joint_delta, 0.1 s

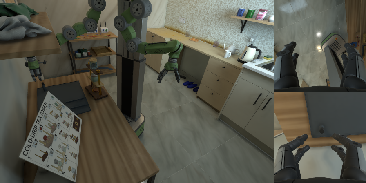R joints 30 25 35 22 150 97 62, 541 -461 139, 0 0 -100, 52 85 0, 65, tips 19 -41 147, 18 41 146, -18 41 146, -18 -41 147. L joints 96 -54 77 82 49 -134 86, 53 463 238, 0 0 -100, 67 -74 0, 126, tips 18 74 147, 18 -74 147, -18 -74 147, -18 74 147. Torso joints 846. Base. Camera 1018 766 791, -71 -42 -57, -54 84 7

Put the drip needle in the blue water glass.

R500508489498502495516482t500511500i500489500m500489500r500511500 L497499500500499500502500 B500500500
